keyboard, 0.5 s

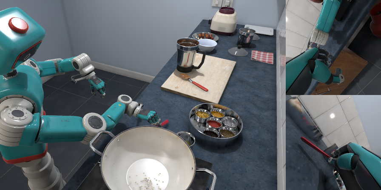R 60 613 613, 56 75 -35, 68 -65 -33, 0, tips 9 29 82, 11 38 82, 4 29 42, -6 27 38, -14 27 34. L -194 574 752, 0 100 -1, -85 0 52, 16, tips 10 -13 72, 11 -48 73, 4 -29 49, -6 -27 43, -14 -26 39. Camera 655, 0 60 80, 100 0 0

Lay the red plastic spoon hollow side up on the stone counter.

R> a21 r9 w35 i9 q8 j15 L> x1
